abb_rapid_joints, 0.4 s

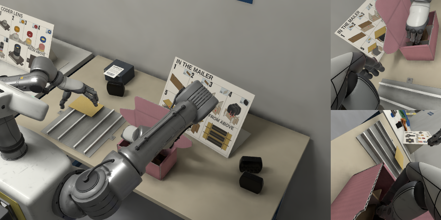R joints 99 34 -137 107 -39 -25 115, 553 8 67, 41 3 -91, 8 99 7, 0, tips 17 41 134, 18 55 135, 7 48 68, -11 46 60. L joints 26 72 -27 136 69 -63 16, 519 269 188, 0 0 -100, -70 71 0, 104, tips 8 18 128, 25 -121 130, 6 -120 131, -11 -121 127. Torso joints 799. Base. Camera -267 -675 1257, 61 40 -68, 53 -85 -1
T_ROB_R: MoveAbsJ [99.3,34.4,-137.0,106.5,-39.3,-24.9,114.9], vmax, fine, tool0;
T_ROB_R: g_MoveTo 0.0;
T_ROB_R: Set_thumb [16.9,40.9,134.2];
T_ROB_R: Set_index [18.3,54.6,135.3];
T_ROB_R: Set_middle [7.1,48.5,67.6];
T_ROB_R: Set_ring [-10.9,46.4,59.9];
T_ROB_L: MoveAbsJ [25.6,72.4,-27.3,135.7,68.5,-63.1,16.1], vmax, fine, tool0;
T_ROB_L: g_MoveTo 103.7;
T_ROB_L: Set_thumb [7.9,18.1,128.3];
T_ROB_L: Set_index [24.7,-120.6,130.2];
T_ROB_L: Set_middle [6.0,-120.2,130.6];
T_ROB_L: Set_ring [-11.3,-120.9,126.7];
Set_torso [799.2];
Set_base [0.0,0.0,0.0];

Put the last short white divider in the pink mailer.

T_ROB_R: MoveAbsJ [97.2,34.8,-135.8,106.1,-38.0,-24.8,111.9], vmax, fine, tool0;
T_ROB_R: Set_thumb [21.9,54.7,129.9];
T_ROB_R: Set_index [19.2,48.6,132.6];
T_ROB_R: Set_middle [7.1,48.5,67.5];
T_ROB_L: MoveAbsJ [25.9,72.6,-27.1,135.7,69.0,-63.3,16.1], vmax, fine, tool0;
T_ROB_L: Set_thumb [7.6,18.1,128.3];
T_ROB_L: Set_middle [6.0,-120.5,130.1];
T_ROB_L: Set_ring [-11.2,-121.2,126.4];
Set_torso [796.5];
